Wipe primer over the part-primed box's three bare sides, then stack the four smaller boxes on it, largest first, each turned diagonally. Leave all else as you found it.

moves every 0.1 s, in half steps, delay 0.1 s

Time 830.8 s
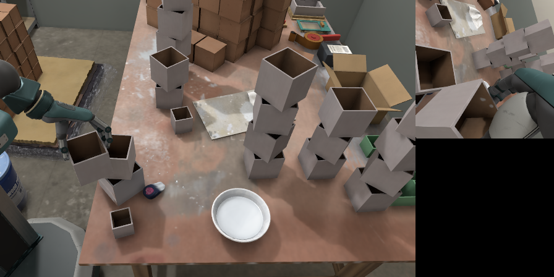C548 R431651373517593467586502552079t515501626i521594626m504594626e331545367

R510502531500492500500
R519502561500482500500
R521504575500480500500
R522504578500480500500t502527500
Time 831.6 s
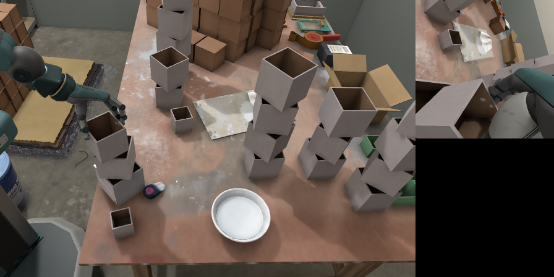C548 R438652394523593471573503568079t516500626i521594626m504594626e342545369

R500526517
R500518507500498500500
R499508504
hold
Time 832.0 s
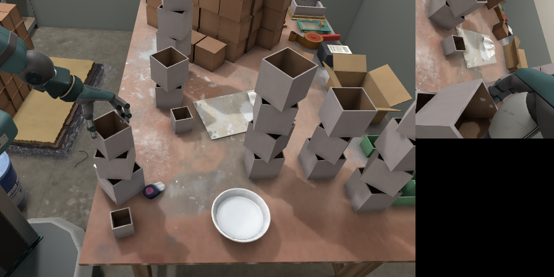C548 R439657399524593472571503570078t516500626i521594626m504594626e348546371

hold
hold
hold
hold
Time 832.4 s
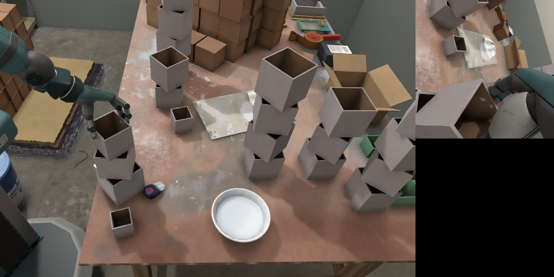C548 R439658399524593472571503570078t516500626i521594626m504594626e348546371

R500500500
hold
hold
R500500500t500520501i500488502m500491500
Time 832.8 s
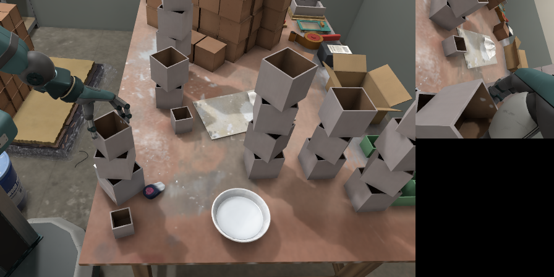C548 R439658399524593472571503570078t516500626i521594626m504594626e348546371

Rt500507501i500496501m500497500
Rt500499500i500501500m500501500
Rt500497500i500503500m500503500
R500500500t500496500m500505500
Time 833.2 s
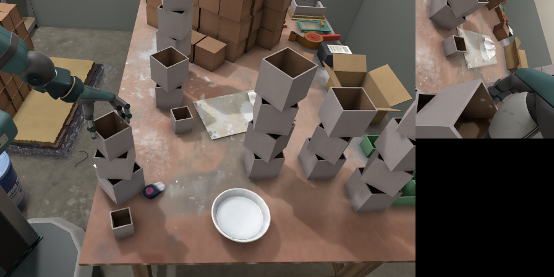C548 R439658399524593472571503570081t516499625i521596626m504595626e348546371

Rt499491498i500508498m500512500
Rt499490497i500509497m500509500
Rt499493498i500509497
Rt500498499i500502499
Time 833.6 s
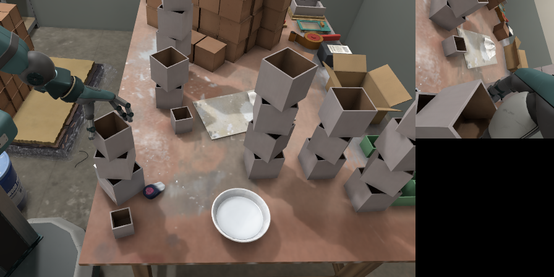C548 R439658399524593472571503570096t515490624i521604625m504605626e348546371

hold
R500496500i500498501
R500482500
R500462500
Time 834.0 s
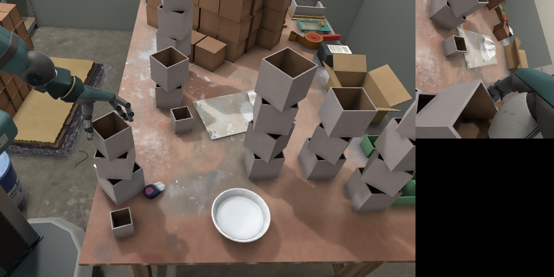C548 R439658399524593472571503570096t515488623i521604625m504606626e348546371

R498444499
R500438500
R500460500
R500486500
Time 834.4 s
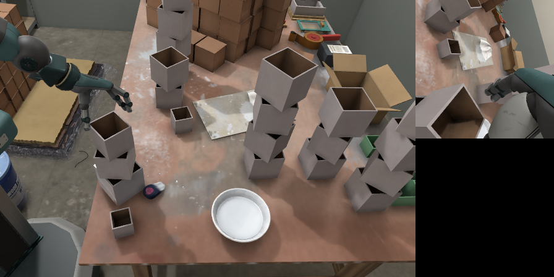C548 R439647399524593472571502570096t515488623i521606624m504606626e340545369

hold
hold
hold
hold
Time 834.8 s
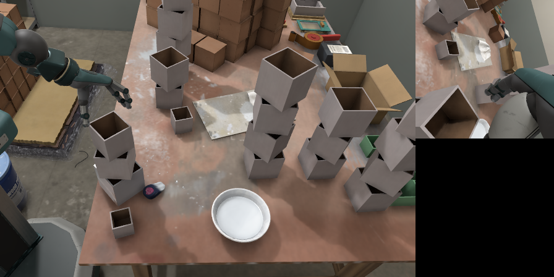C548 R439646399524593472571503570096t515488623i521606624m504606626e339545368

hold
hold
hold
R507500505t500504501i500499500m500499499
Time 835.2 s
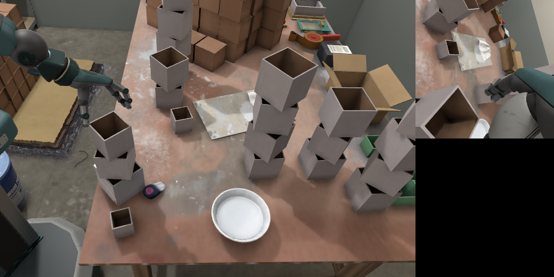C548 R439646399524593472571503570096t515488623i521606624m504606626e339545368

R531500533508504503500t500507502
R558500564513508506500t500510503i500497501m500498500
R572500579514508507500t500502501i500496501m500499500
R573502581514510507500i500497501m500497500
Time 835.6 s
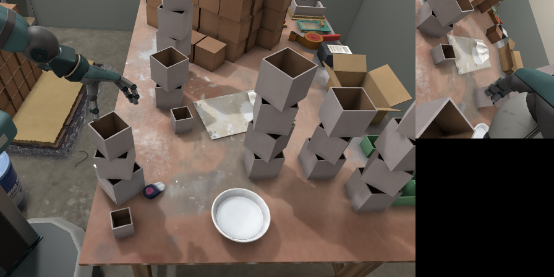C548 R445645406521595476573501568095t516494625i521604625m504605625e347545371

R567512582517512507500
R564524583517512507500
R559540580517514507500t500499500
R552554577517514507500
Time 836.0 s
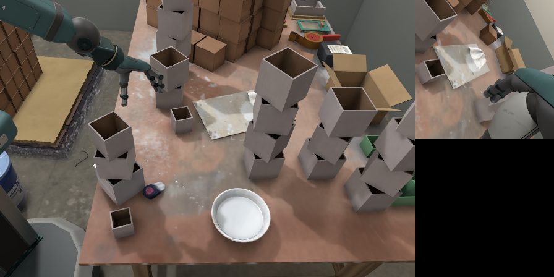C548 R460648423513598485578499562093t515493625i521601626m504602625e364551380

R545566569516514509500
R540576566516516509500
R535582563516516509500
R530586559514514507500
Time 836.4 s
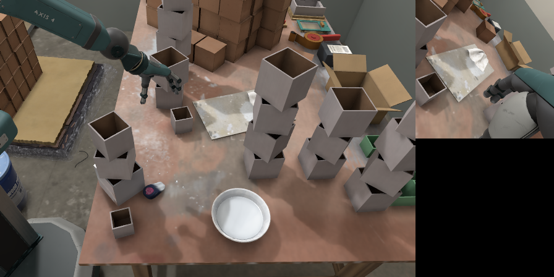C548 R470662439504600495585499553094t515493624i521601626m504602625e380561390

R529586556515514506500
R528588555514516507500
R529588556514516507500
R529586556514516507500
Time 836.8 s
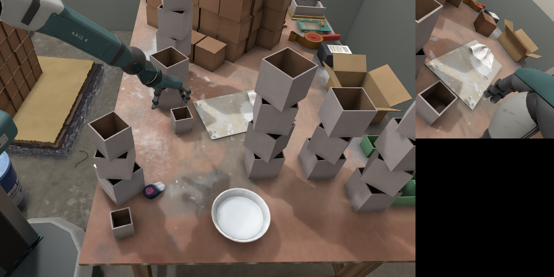C548 R476681452498600505590500543094t515492624i521601626m504602625e392575399

R529586556514516507500
R525582551513516506500
R516552530509510504500
R506518509
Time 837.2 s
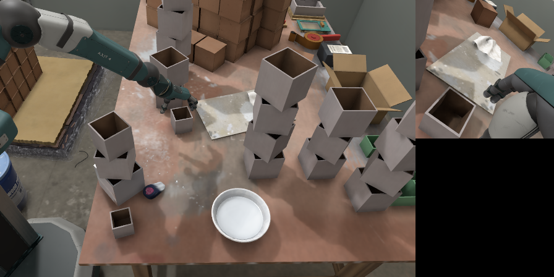C548 R482699464492599515595503532094t515492624i521601626m504602625e401593407

hold
hold
R510514528500496500500
R514530553500494500500
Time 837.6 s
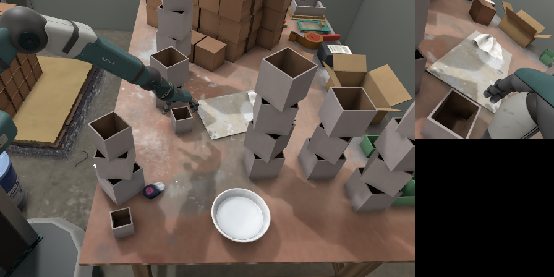C548 R483701465492598517595502530094t515492624i521601626m504602625e401595408

R511544544
R505548521
R501546506
R500538500
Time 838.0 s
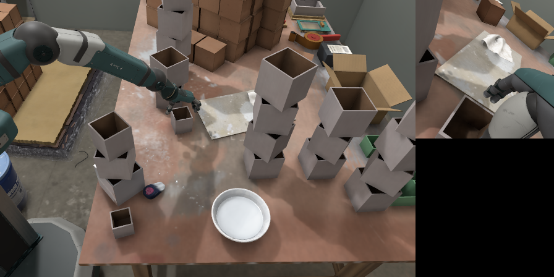C548 R485710473491598516594503533094t515492624i521601626m504602625e404607412

R500522500
R500506500
R500500500500500500500
Rt500505500i500494500m500493500
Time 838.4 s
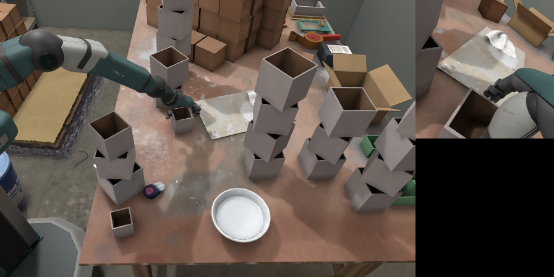C548 R485715474492598517594503533094t515492624i521601626m504602625e404611413

Rt500511500i500488500m500487500
Rt500511499m500487500
Rt500510499i500490499m500488500
Rt499511500i500489500m500489501
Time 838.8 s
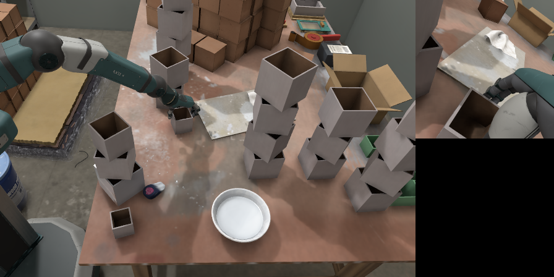C548 R485715474491598517594503533073t516502625i521590626m504591625e404611413

Rt500506500i500499500m500499500
Rt501519500i500493501m500497500
R498500499t502531497i499486499m500493498
Rt502532496i499482499m500490498
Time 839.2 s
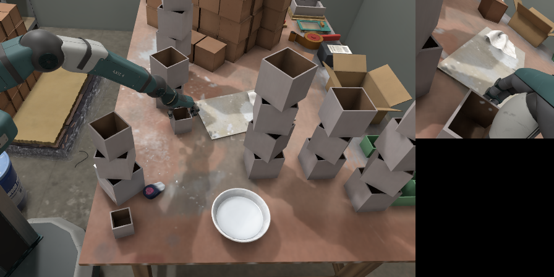C548 R485715474491598517594503533068t516505624i521588626m504588626e404611413

Rt501532495i499479498m500487498
Ri500479498
hold
hold
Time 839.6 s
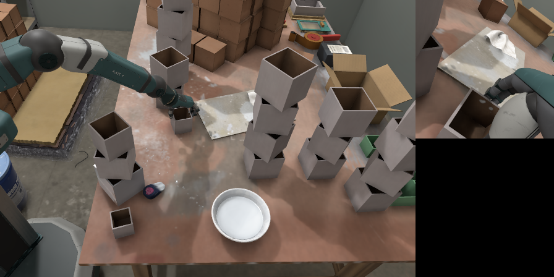C548 R485715474492598517594503533066t516507624i521588626m504588625e404611413

R500482500
R500460500
R500436500
R498428499
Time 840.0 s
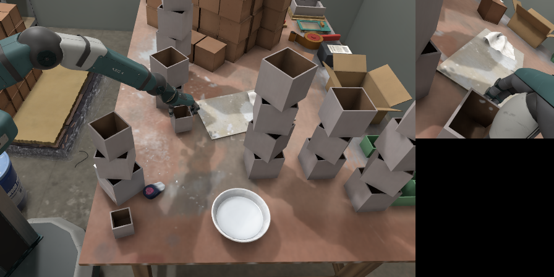C548 R485711474492598517594503533066t515507624i521587626m504588625e404608412

R500450500
hold
hold
R500500500
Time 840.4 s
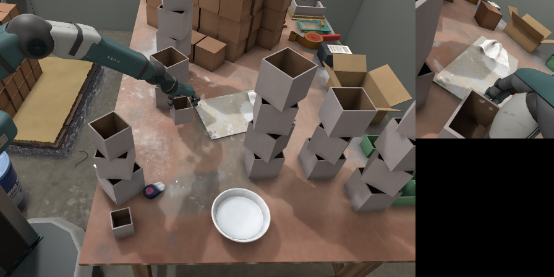C548 R485701474492598517594503533066t515507624i521587626m504588625e402601411

R497492493
R486464471500502500500
R473432447500504500500
R465414435500506500500
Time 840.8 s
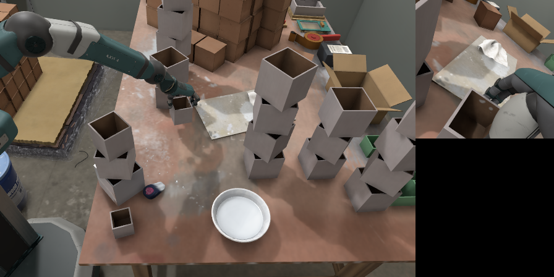C548 R484699471492598516595503532066t515507624i521587626m504588625e401597410

R463414434500506500500
R465416435499506502500
R465416435499506502500
R465414435499506502500
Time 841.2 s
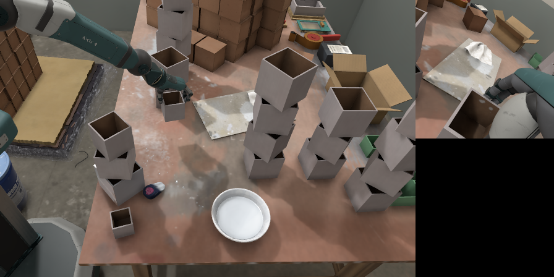C548 R477681457493598517596502528066t515507624i521587626m504588625e392577401

R466414433499508502500
R466416433499508502500
R464416432499508502500
R464416432499508502500
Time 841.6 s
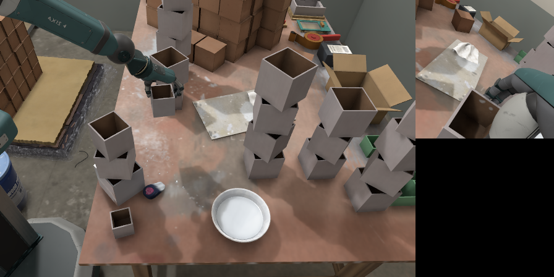C548 R469663443494598518597502523066t515507624i521587626m504588625e380562390

R466414433499508502500
R466416433499508502500
R464418432499510502500
R460422427499510502500
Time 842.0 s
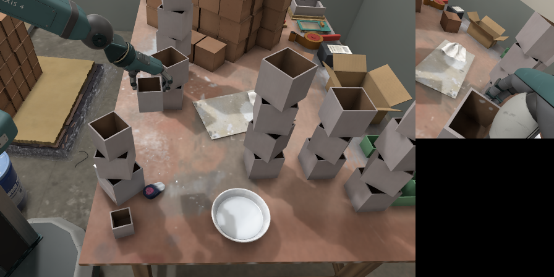C548 R462645429495598518599502516066t515507624i521587626m504588625e365551380

R456428423499512502500
R446446419499512502500
R438468417499512502500
R431496416499514502500
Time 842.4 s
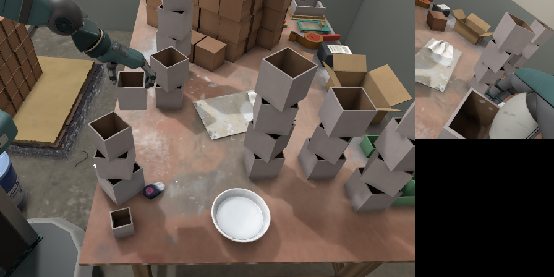C548 R452630413496598519600502508066t515507624i521587626m504588625e348546371

R432516422499514502500
R456516451
Rt503532495i499480498
hold
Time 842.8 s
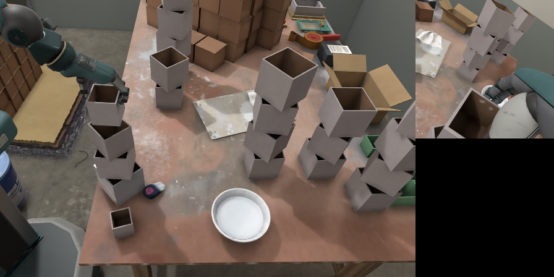C548 R439631399498598519600502499066t515507624i521587626m504588625e333545366

hold
R499500497
hold
R499500497
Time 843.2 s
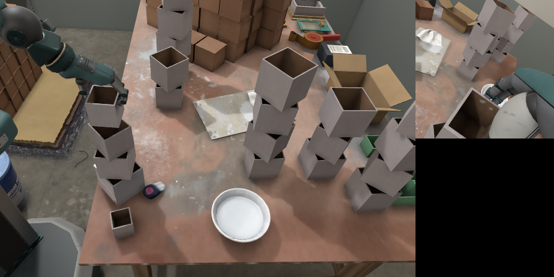C548 R439632399497598518600503499066t516507624i521587625m504588625e333545366

hold
hold
hold
hold
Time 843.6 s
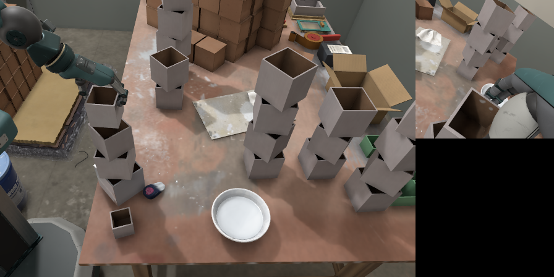C548 R439632398497598518600503499066t516507624i521587625m504588625e333545366

R500510500t501532495
R500520500
R500526500
R500524500
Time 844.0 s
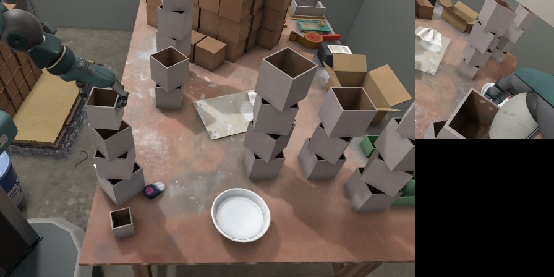C548 R439634398497598518600503499066t516507624i521587625m504588625e334545367

R498520499
R498514499
R500508500
hold
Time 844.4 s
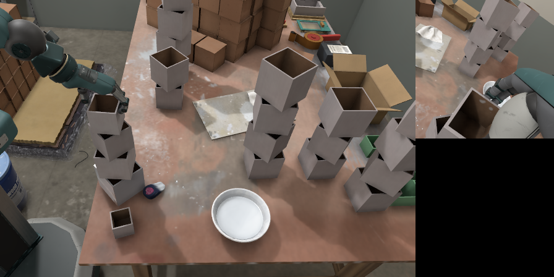C548 R439638398497598518600503499066t516507624i521587625m504588625e336545367

Rt500532495
hold
hold
hold
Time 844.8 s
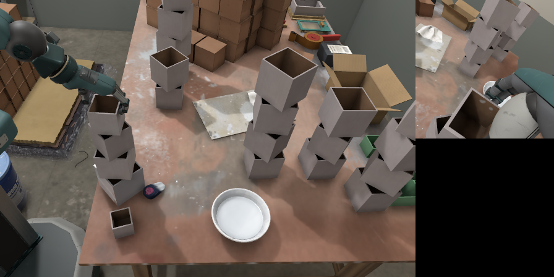C548 R439639398497598518600503499066t515507624i521587625m504588625e336545367

hold
hold
hold
Rt500516499i500490500m500494499
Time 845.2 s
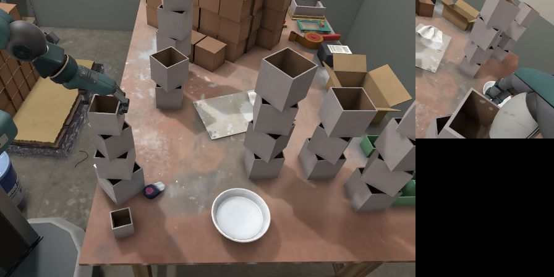C548 R439639398497598518600503499066t515507624i521587625m504588625e336545367

Rt501500500i500499500m500499500
Rt500498500i500502500m500502500
Rt500497500i500504500m500504500
Rt500490500i500511500m500511500
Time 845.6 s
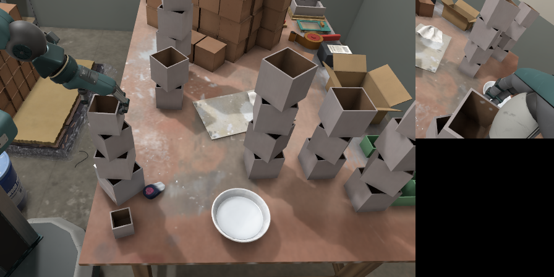C548 R439639398497598518600503499069t515504624i521588625m504589625e336545367

Rt500486499i500513499m500513500
Rt500491500i500507500m500507500
Rt500498500
R500490500
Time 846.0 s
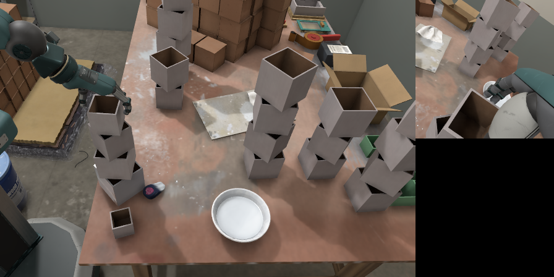C548 R439639398497598518600503499095t515491624i521601625m504601625e336545367

R500472500
R500454500
R500438500
R500446500
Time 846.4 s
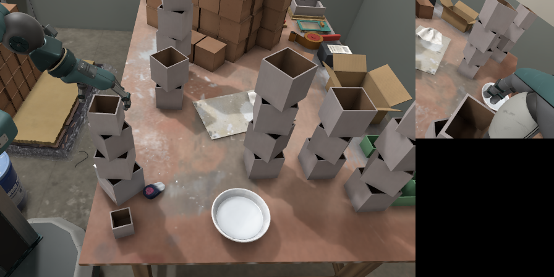C548 R439633398498598518600503499092t515493624i521600626m504600625e334545367

R500474500
R500494500
hold
hold
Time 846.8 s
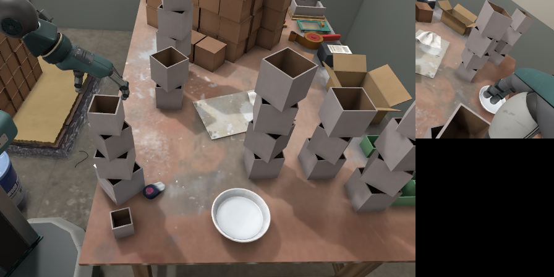C548 R439626398497598518600503499092t515493624i521600626m504600625e331545366

R480500462496502499500t500505500i500496500m500495500
R464504425489502498500
R462520414486500495500
R472540418483498496500t500503500m500499500
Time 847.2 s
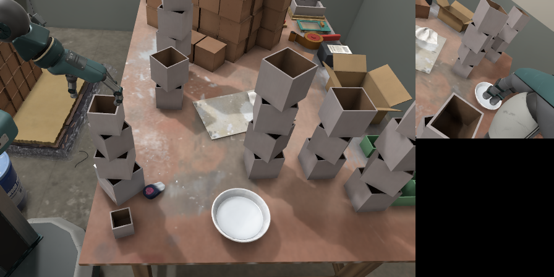C548 R436626391499599515600502498084t515497624i521597626m504597625e325545365

R490566433482496498500t500508501i500496500m500497500
R503584449484492499500t499500500i500499500m500499500
R513594460484490499500t500498500
R517598468484488499500m500501500
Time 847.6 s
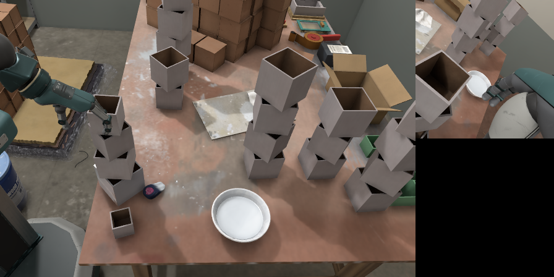C548 R433639377501600503600499501077t515502625i521594626m504594625e326545366

R520598475486486500500
R520598478487486498500
R520598478487488498500
R519598476487488498500
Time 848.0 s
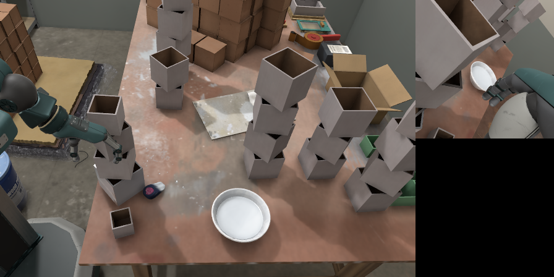C548 R437660371501600493599499511081t515499625i521595626m504595625e346545367

R519598479487486498500
R521598480487486498500
R520598478487486498500
R520596478487486498500
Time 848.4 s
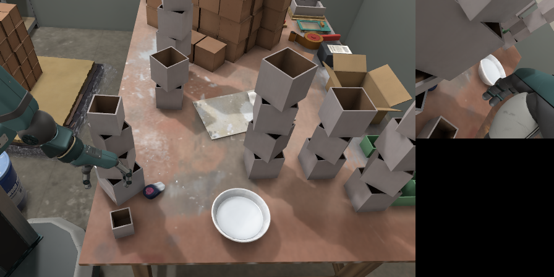C548 R441682366503598483598500521081t515499625i521595626m504595625e370552366

R519596479487486498500
R518592481487486498500
R511558488
hold
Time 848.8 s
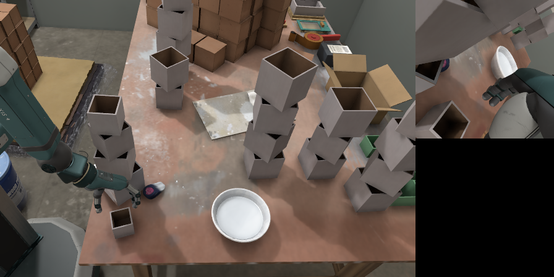C548 R446702362506596473595503531081t515499625i521595626m504595625e391565364

hold
hold
R500534500
R497566501
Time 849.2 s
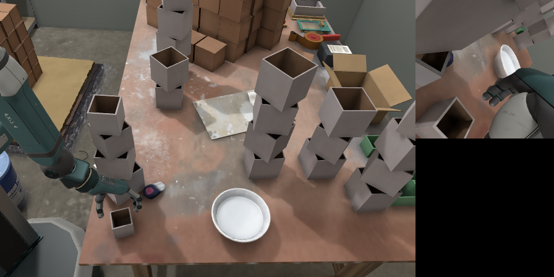C548 R446704361507596473595502531081t515499625i521595626m504595625e393567364

R497568501
R500550500
R499528502
R500510500
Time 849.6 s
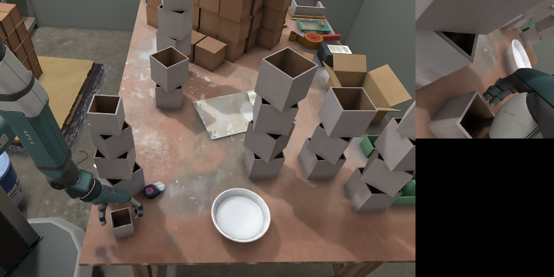C548 R446717361506596473595503531081t515499625i521595626m504595625e403578364

hold
Rt500505500i500496500m500494500
Rt500511500i500490500m500488500
Rt500511500i500490500m500488500
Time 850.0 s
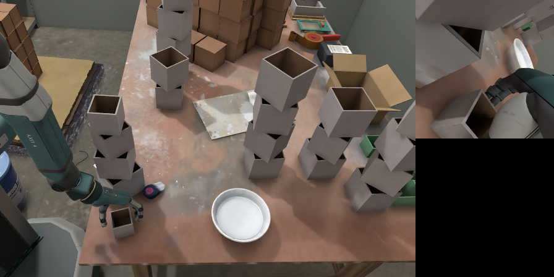C548 R446719361507596473595502531079t515500625i521594626m504594625e404579364

Rt500510500i501490500m500488500
Rt500510500i501490500m500488500
Rt500498500i500489500m500500499
Rt500509499i500497499m500498499
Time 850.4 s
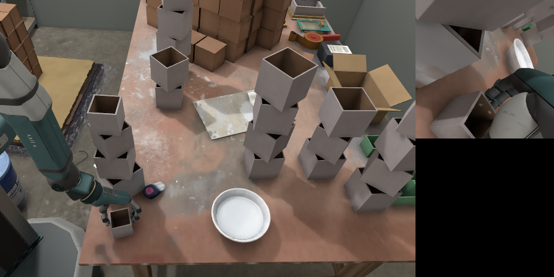C548 R446719361507596473595502531056t516510625i521582626m504581626e403579364

Rt501523497i499492498m500495498
Rt502534494i499487497m500491498
Rt502530495i499484498m500490498
Rt502531494i500480497m501486498
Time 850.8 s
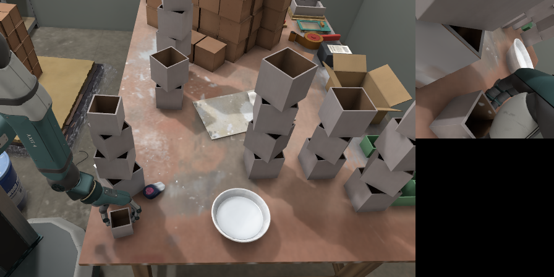C548 R446719361507596473595502531054t516512624i521581625m504581625e403579364

hold
hold
R500480500
R500460500
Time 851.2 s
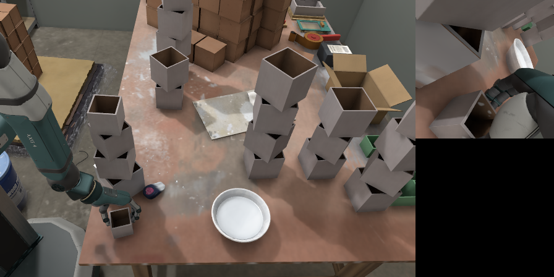C548 R446719361507596473595502531054t516511625i522580625m504580625e403579364

R500438500
R498430499
R500452500
hold
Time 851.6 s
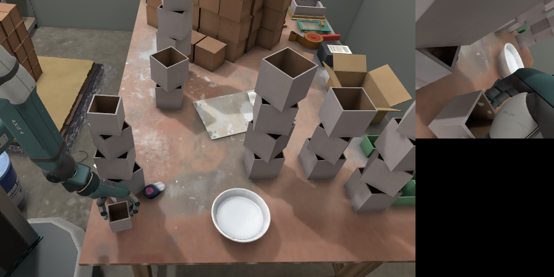C548 R446707361507596473595502531054t516511625i522580625m505580626e395569364

hold
hold
R499456504500498500500
R498412511500496500500
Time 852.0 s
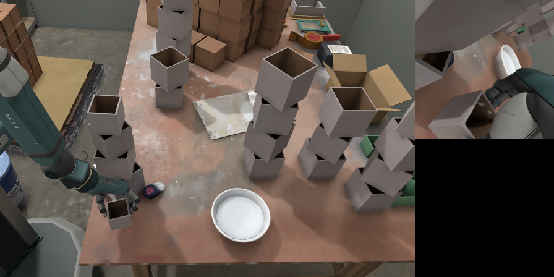C548 R446705361507596473595502531054t516511625i522580625m505580626e393568364

R497394515498494499500
R498396513
R501396513500496500500
R500396514499496502500
